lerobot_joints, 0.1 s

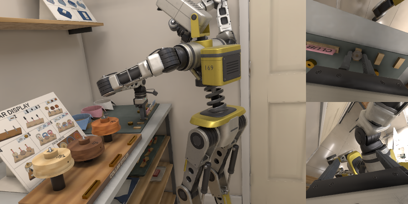R joints 163 20 -139 117 -4 108 144, 176 -161 393, -72 -24 -64, -69 19 70, 110. L joints 66 46 -87 114 68 -84 107, 370 162 28, 0 0 -100, -62 79 0, 31. Torso joints 452. Base. Camera -732 933 467, 76 -59 -26, -63 -77 -11
{"right_j1.pos": 162.6, "right_j2.pos": 20.0, "right_j3.pos": -139.3, "right_j4.pos": 117.1, "right_j5.pos": -3.8, "right_j6.pos": 108.5, "right_j7.pos": 144.1, "right_grip.pos": 100, "left_j1.pos": 65.6, "left_j2.pos": 45.9, "left_j3.pos": -87.2, "left_j4.pos": 114.5, "left_j5.pos": 68.4, "left_j6.pos": -83.7, "left_j7.pos": 107.4, "left_grip.pos": 28, "t1.pos": 452.4, "forward.pos": 0.0, "left.pos": 0.0, "turn_left.pos": 0.0}

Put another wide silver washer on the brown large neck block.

{"right_j1.pos": 162.6, "right_j2.pos": 20.0, "right_j3.pos": -139.3, "right_j4.pos": 117.1, "right_j5.pos": -3.8, "right_j6.pos": 108.5, "right_j7.pos": 144.1, "right_grip.pos": 100, "left_j1.pos": 65.8, "left_j2.pos": 46.1, "left_j3.pos": -87.1, "left_j4.pos": 114.8, "left_j5.pos": 68.6, "left_j6.pos": -84.0, "left_j7.pos": 107.5, "left_grip.pos": 0, "t1.pos": 452.4, "forward.pos": 0.0, "left.pos": 0.0, "turn_left.pos": 0.0}
